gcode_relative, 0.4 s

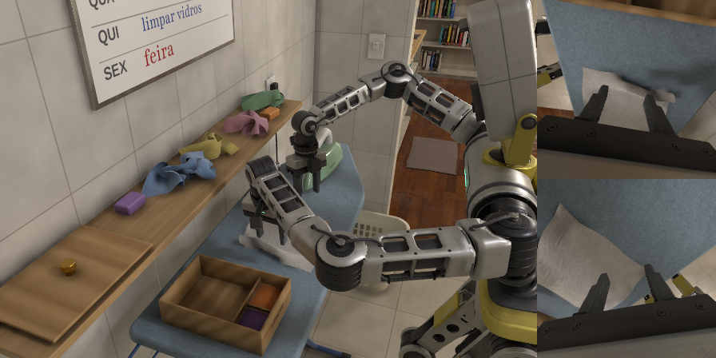R 505 -130 975, -7 5 -100, -60 -80 0, 56. L 534 103 977, -3 -20 -98, 99 -15 1, 56. Base. Camera 236 941 1653, 30 -81 -50, -94 -33 -2

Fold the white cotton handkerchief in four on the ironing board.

T1 G91 G1 X7.5 Y11.9 Z-7.7 A0.5 B1.0 C-16.6 S55.5
T2 G91 G1 X0.9 Y-8.4 Z-7.4 A-1.1 B0.3 C3.6 S55.9
